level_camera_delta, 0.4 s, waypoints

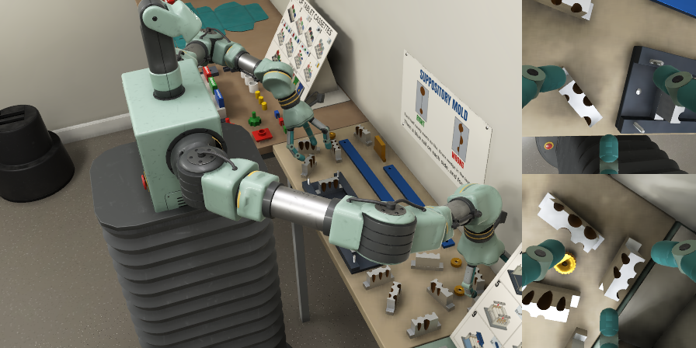R 392 1085 967, 19 98 5, 28 0 -96, 77, tips 0 -48 146, 40 23 146, -40 23 146. L 50 1076 1503, 37 91 -20, 80 -42 -43, 79, tips 0 48 147, 41 -24 147, -41 -24 147. Base. Camera 1164, -6 61 79, 100 10 0

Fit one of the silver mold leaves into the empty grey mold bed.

R496542495500500500481t500513500i489493500m511493500 L497541495500500500482t500487500i489506500m511506500 B500500500
